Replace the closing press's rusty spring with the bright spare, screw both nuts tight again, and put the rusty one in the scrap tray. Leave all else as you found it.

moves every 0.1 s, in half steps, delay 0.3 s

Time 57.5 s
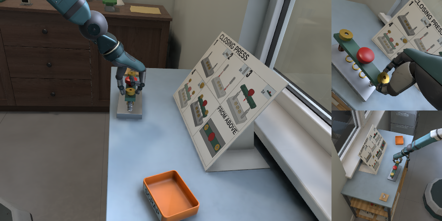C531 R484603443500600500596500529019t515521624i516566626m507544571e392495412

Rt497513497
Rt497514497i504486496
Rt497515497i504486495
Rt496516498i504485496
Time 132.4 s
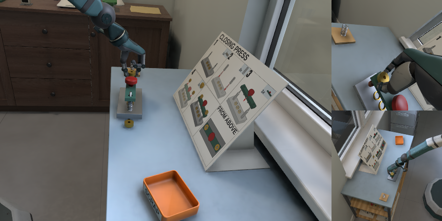C531 R481603479500600500587500549015t514523625i516563625m507545574e394501426

Rt497516498i503486496
Ri502486496
Rt500515498i499486496
Rt496501500i503498500
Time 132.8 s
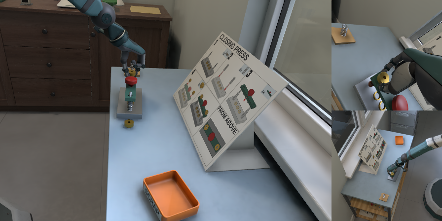C531 R481603479500600500587500549013t508525624i522561626m507545574e394501426

Rt496498500i504502500
Rt495497500i504503500
Rt499495500i500505500
Rt506493500i494507500
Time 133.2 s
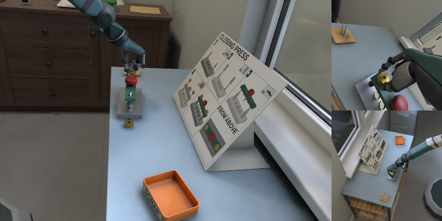C531 R481603479500600500587500549007t502529625i528558626m507545574e394501426

Rt513493500i487507500
Rt516494500i486505500
Rt511499500i490500500
Rt506507499i496493499
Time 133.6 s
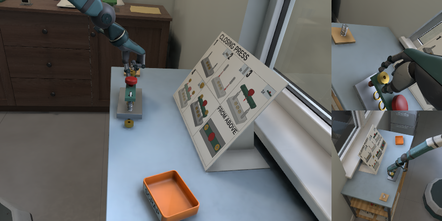C531 R481603479500600500587500549015t500524625i530563626m507545574e394501426

Rt502514498i500486497
Rt501515498i501486497
Rt498512498i502487497
Rt497512498i503488497
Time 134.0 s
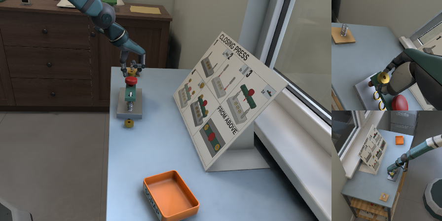C531 R481603479500600500587500549019t515521625i516565626m507545574e394501426

Rt497513498i504487496
Rt496514498i504487496
Rt496515498i504486496
Rt497516498i504486496
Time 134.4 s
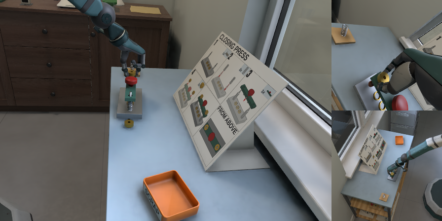C531 R481603479500600500587500549015t513524625i517563626m507545574e394501426

Rt498516498i502485496
Rt500516498i500485496
hold
Rt502508500i499492498
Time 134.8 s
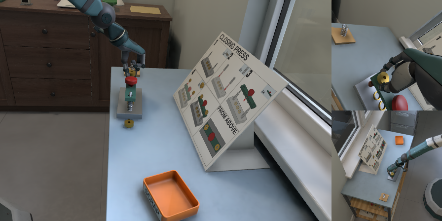C531 R481603479500600500587500549011t506526625i525561626m507545574e394501426

Rt499500500i502499499
Rt496496500i504503499
Rt499495500i502505500
Rt505492500i496507500
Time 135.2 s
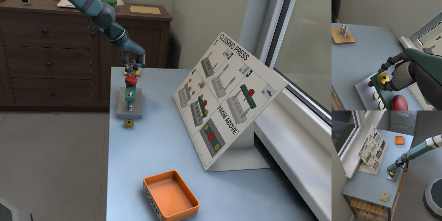C531 R481603479500600500587500549006t500530625i529558626m507545574e394501426

Rt512492500i489508500
Rt515493500i485506500
Rt499501500i501500500
Rt502502500i499502500m500499500
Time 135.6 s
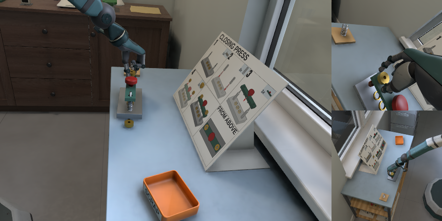C531 R481603479500600500587500549015t501524625i529564626m507545574e394501426

Rt505502500i497504500m499499500
Rt508501499
Rt505500499i495503500
Ri497501499
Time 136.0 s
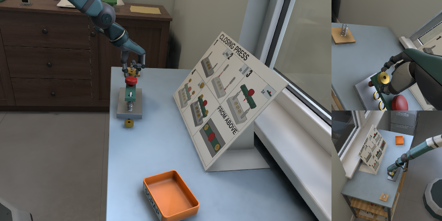C531 R481603479500600500587500549019t508522625i523568626m507544574e394501426

Rt501506500i498495500
Rt501505500
Rt501500500
Rt500499500i500494500
Ri500493500
